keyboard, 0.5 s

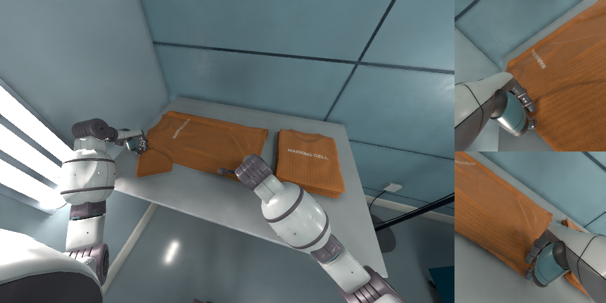R 88 602 373, 0 100 0, 29 0 96, 10, tips 21 43 153, 30 73 154, 7 73 154. L -444 602 542, 0 100 0, -29 0 -96, 10, tips 21 -42 153, 30 -73 155, 6 -73 154. Base. Head 17 49. Camera 623, 0 75 66, 100 0 0

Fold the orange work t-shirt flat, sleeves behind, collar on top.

R> d2 r16 w5 z7 thumb 0 -4 0 index -1 5 0 middle -1 5 0 L> d1 r16 w5 z6 thumb 0 4 -1 index 0 -3 0 middle 0 -3 0
